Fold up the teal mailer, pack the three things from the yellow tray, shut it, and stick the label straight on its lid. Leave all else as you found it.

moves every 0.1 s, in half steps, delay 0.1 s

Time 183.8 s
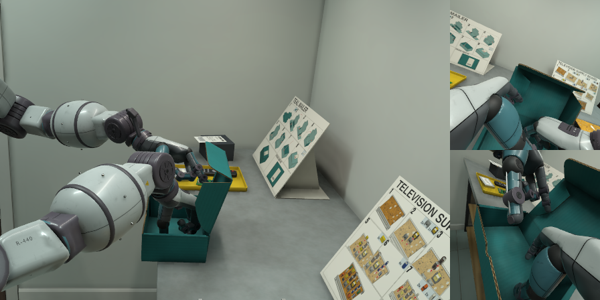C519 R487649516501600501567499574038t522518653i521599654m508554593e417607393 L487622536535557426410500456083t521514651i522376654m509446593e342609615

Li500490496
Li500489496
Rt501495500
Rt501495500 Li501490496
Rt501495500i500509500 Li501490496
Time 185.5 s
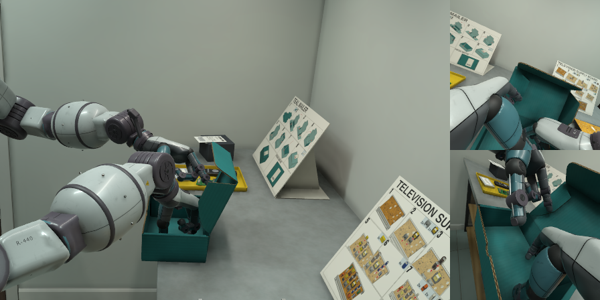C519 R487649516500600501567499574038t523518653i521599654m508553590e417607394 L487622535536557426410500457085t521514652i522371653m509446593e342609615

R497532497t499509499i501491500m500500496
Rt500501500i501495500m500500496 Li499490496
R494534495t500497501i501497501m500500496
Rt500496501i501498501m501500496
R495534496t499495501i500499501m500501498
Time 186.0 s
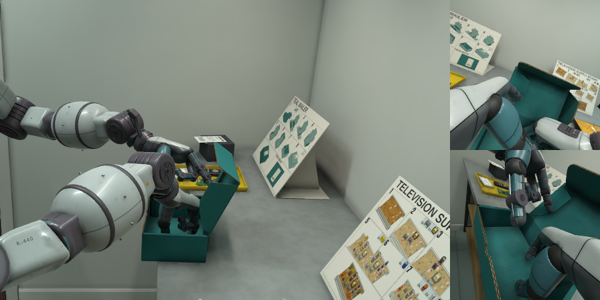C519 R487649516501600501567499574030t522525653i521597654m509554584e417607394 L487622535536557426410500457087t521514652i521367651m509446593e342609615

Rt499494501m500501501 Li500495498
Rt499493501m500500503 Li500497498
Ri501500500m500500504 Li500497499
Rm500500504 Li500498499
Ri500501500m500500503 Li499499500
Rm500500503
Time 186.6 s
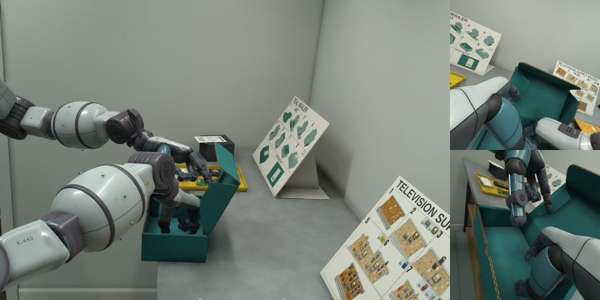C519 R487649516501600501568499574030t522525653i521597654m509554588e417607394 L487622535536557426410500456087t521514652i522367651m509446593e342609615

Li499500500
Rt499492500
Rm500500501 Li499500500
Li500501500
hold
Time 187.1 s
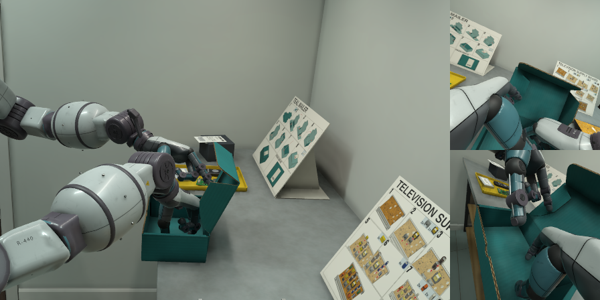C519 R487649516501600501568499574033t522522652i521598654m509554590e417607394 L487622536536557426410500456086t521514652i521369652m509446593e342609615

Rt500495501m500500501
hold
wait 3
Li500501500
Li500502500
Li500504501
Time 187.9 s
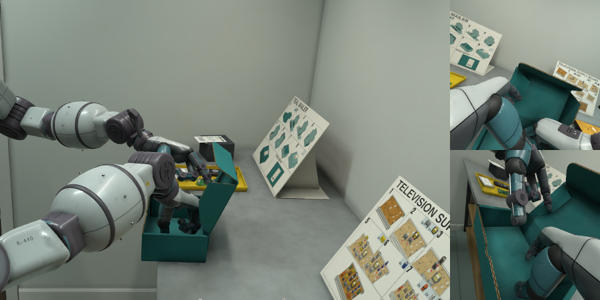C519 R487649516501600501568499574033t522523653i521598654m509554591e417607394 L487622536536557426410500456085t521514652i522371652m509446593e342610615

Li500504501
Li500505502
Li501505502
Li501504501
hold
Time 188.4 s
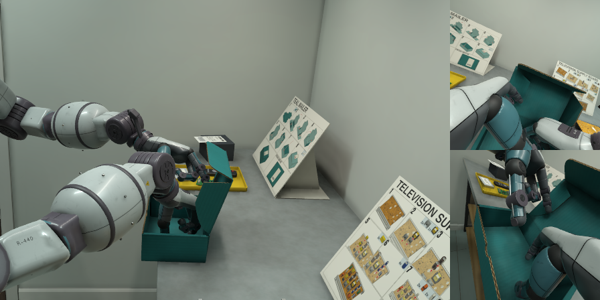C519 R487649516501600501567499574033t522523653i521598654m509554591e417607394 L487622535536557426410500456080t521514652i522380655m509446593e342609615

hold
Li500499500
hold
Li500500501
Li500499500
hold
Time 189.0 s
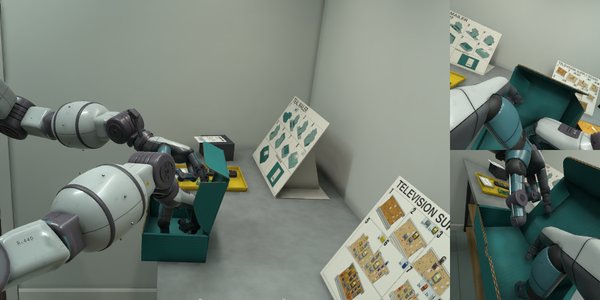C519 R487649516501600501567499574033t522522653i521598654m509554591e417607394 L487622535536557426410500456079t521514651i522383656m509446593e342609615

Li500497499
Li500496499
Li500495499
hold
Li500495498
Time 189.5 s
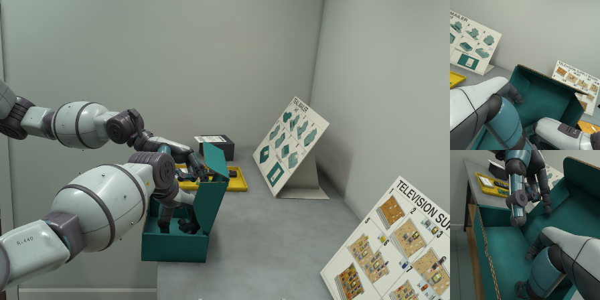C519 R487649516501600501567499574033t522523653i521598654m509554591e417607394 L487622535535557426410500457080t521514651i522382656m509446593e342609615

hold
Li500495498
hold
Li499496500
Li499498500
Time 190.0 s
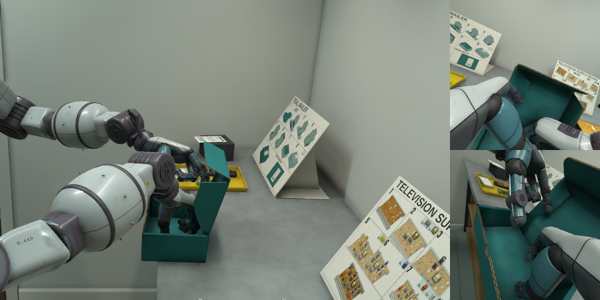C519 R487649516501600501567499574033t522523653i521598654m509554591e417607394 L487622535535557426410500457080t521514651i522381655m509446593e342609615

Li500499500
hold
Li500500501
Li500501501
Li500499500
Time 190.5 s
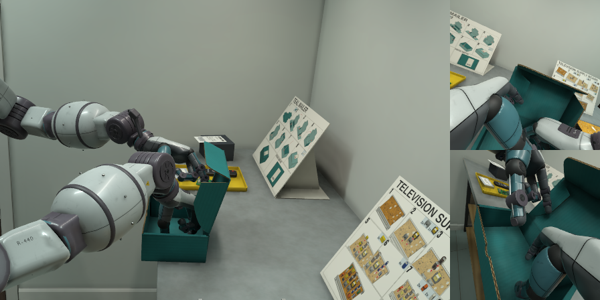C519 R487649516501600501567499574033t522522653i521598654m509554591e417607394 L487622535536557426410500457080t521514651i522383656m509446593e342609615

Li500498499
Li499495498
L502504501i499494498
R497522495 L474504513503506503500
R495508493 L439504528506516502500i500496499
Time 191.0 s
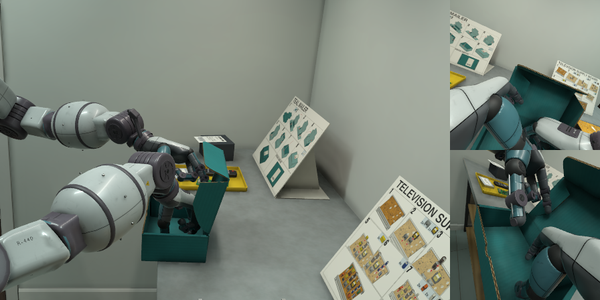C519 R487649516500600501567499574034t522521653i521598654m509554591e417607394 L485622536534558426409500458081t521514651i522380655m509446593e341608616

R497494495 L425500545510522503500i500499500
R497482497496504502500m500500502 L432496558512526504500e466396596
R499480507501514496500t500499500i501499500 L447496568515530507500i500499500
R499492514505526491500 L460498575518530507500i500494499
R496504520507532488500i500501500 L463498578523528506500i500492498
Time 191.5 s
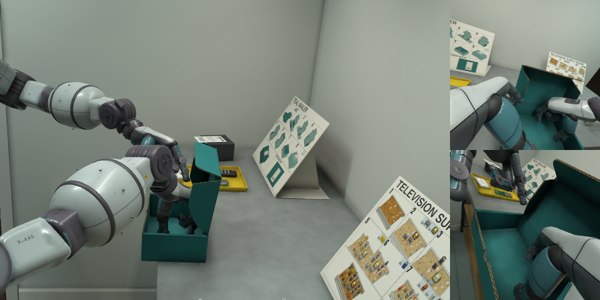C519 R487645517503600501574497567038t522517653i522598655m509554593e416609394 L470622550516568429402501478082t521514651i522377654m509446593e333585638

R495506525509534486500 L464496576526524506500
R497506523510536485500 L468492559530518501500
R497506523509534486500 L475490537532512495500
R506506515506524489500 L482488522534508489500
R516504508 L486488517536506488500
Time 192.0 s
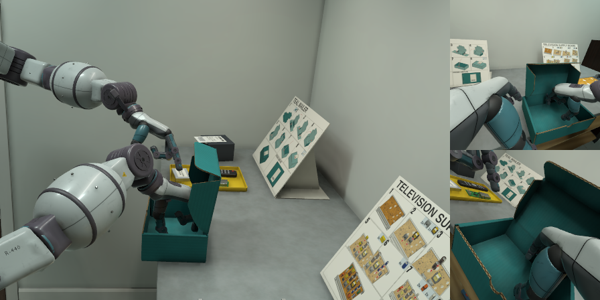C519 R487645523515599508589484544039t522517653i521599655m509554593e408619403 L462620564510585448401507493085t521514652i522371653m509446593e329572645

R517504501 L486488517533506488500
L485488516533506488500
L483488517533508488500
R497504500 L482488516533508488500
L482488516534506489500
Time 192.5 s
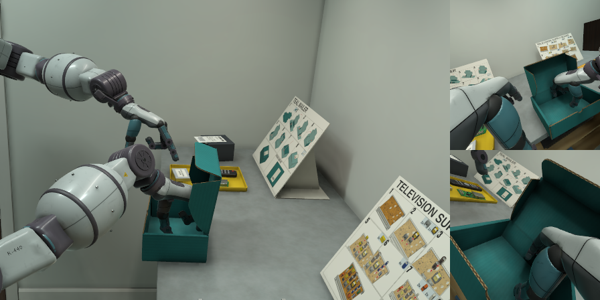C519 R490645523516598507589483543039t522517653i521599655m509554593e408619404 L459616570518595474402519502085t521514652i522371653m509446593e325568647

L483490515533506488500
L490494512523504490500
L495500506
hold
hold
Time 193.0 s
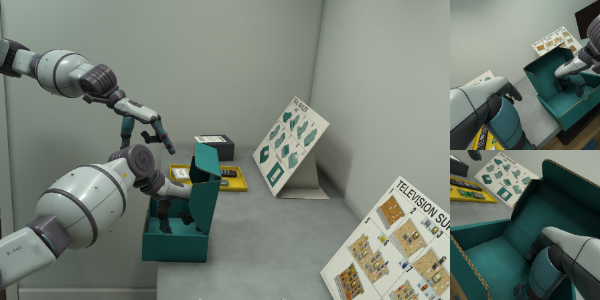C519 R490645523516598507589483543039t522517653i521599655m509554593e408619404 L457615573524597489403525508085t521514652i522371653m509446593e323567648

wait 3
R496500499 L496502499
R493500499
R496500499
L498502499
hold
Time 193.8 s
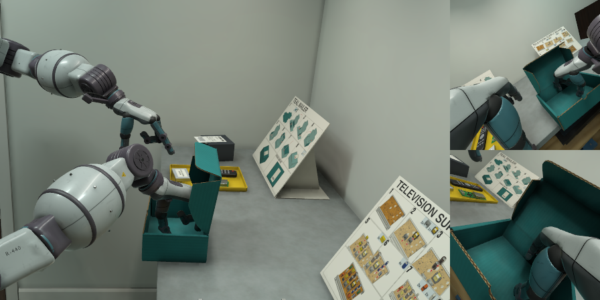C519 R489645523516598507589483543039t522517653i521599655m509554593e408619403 L456615573524597489403525508085t521514652i522371653m509446593e323567648

hold
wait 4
B501500500
B502500500
B503499500
hold
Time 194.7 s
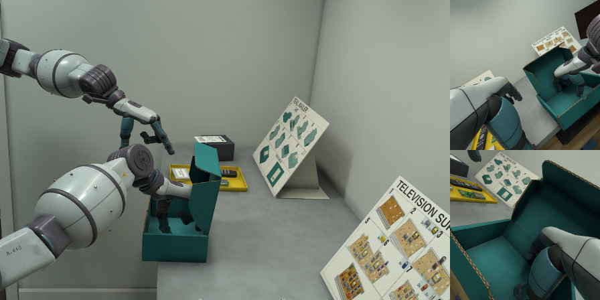C519 R489645523516598507589483543039t522517653i521599655m509554593e408619404 L456615573524597489403525508085t521514652i522371653m509446593e323567648

B503499500
B503500500
B504500500
B504500500
B505499500
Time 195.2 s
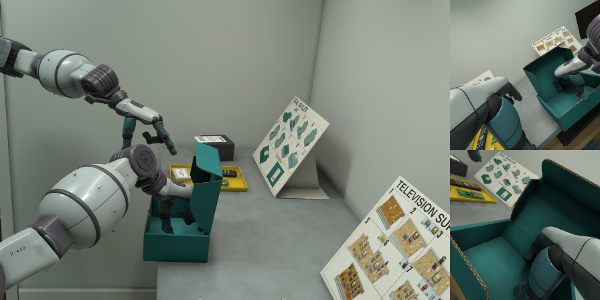C519 R491645523516598507589483543039t522517653i521599655m509554593e410619404 L458615573524597489403525508085t521514652i522371653m509446593e325567648

B505499500
B505499500
B505499500
B505499500
B505499500
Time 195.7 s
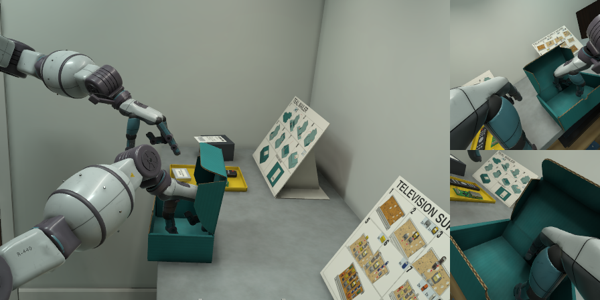C519 R494645523516598507589483543039t522517653i521599655m509554593e413619404 L461615573524597489403525508085t521514652i522371653m509446593e328567648

B505499500
B506499500
B506499500
B506499500
B505499500
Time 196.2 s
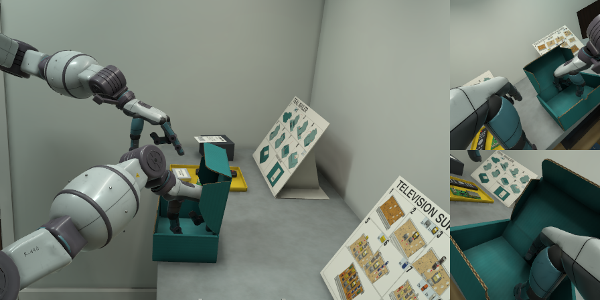C519 R497645524516599507589483543039t522517653i521599655m509554593e415619404 L464615574524597489403525508085t521514652i522371653m509446593e331567649

B505499500
B505499500
B506499500
B505499500
B505499500
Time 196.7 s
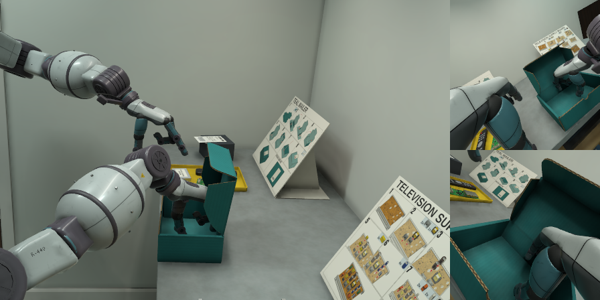C519 R499645524516598507589483543039t522517653i521599655m509554593e418619404 L467615574524597489403525508085t521514652i522371653m509446593e333567649

B504499500
B504499500
B504500500
B504500500
hold
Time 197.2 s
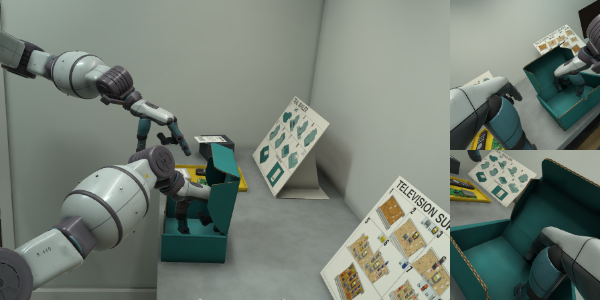C519 R501645524516598507589483543039t522517653i521599655m509554593e420619405 L469615574524597489403525508085t521514652i522371653m509446593e336567649

B502499500
B502499500
hold
B501500500
hold
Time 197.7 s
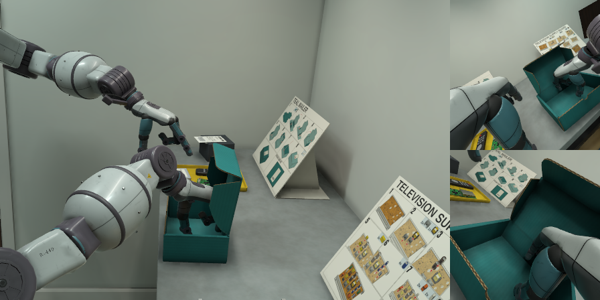C519 R502645524516599507589483543039t522517653i521599655m509554593e421619405 L469615574524597489403524508085t521514652i522371653m509446593e336567649

hold
B502500500
B503499500
B505499500
B506499500
